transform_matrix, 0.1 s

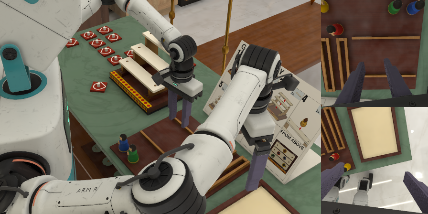R 507 -176 331, 0 0 -100, 0 -100 0, 128. L 466 161 161, 0 0 -100, -53 85 1, 41. Base. Camera 205 -691 981, 17 74 -65, 97 -23 0
right matrix: 1.000 0.000 0.001 0.507 0.000 -1.000 -0.001 -0.176 0.001 0.001 -1.000 0.331; gripper: 0.128
left matrix: -0.849 -0.528 -0.005 0.466 -0.528 0.849 0.004 0.161 0.002 0.006 -1.000 0.161; gripper: 0.041
base: 0.000 0.000 0.000

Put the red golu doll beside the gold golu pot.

right matrix: 1.000 0.000 0.000 0.507 0.000 -1.000 0.000 -0.176 0.000 0.000 -1.000 0.331
left matrix: -0.837 -0.547 0.004 0.457 -0.547 0.837 0.002 0.102 -0.005 0.000 -1.000 0.141
